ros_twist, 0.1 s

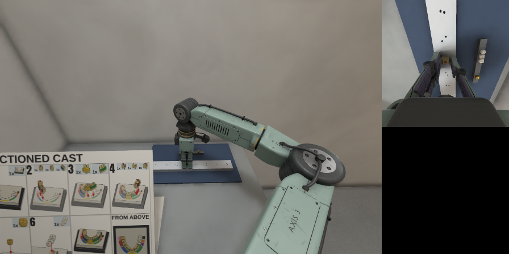R 699 91 43, 0 0 -100, 100 8 0, 23. Base. Camera 244 12 517, 83 12 -54, 14 -99 0

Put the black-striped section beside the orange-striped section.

twist: {linear: {x: 0.000, y: 0.000, z: 0.000}, angular: {x: 0.00, y: 0.00, z: 0.00}}
gripper: {position: 0.007}
cmd_vel: {linear: {x: 0.000, y: 0.000}, angular: {z: 0.00}}
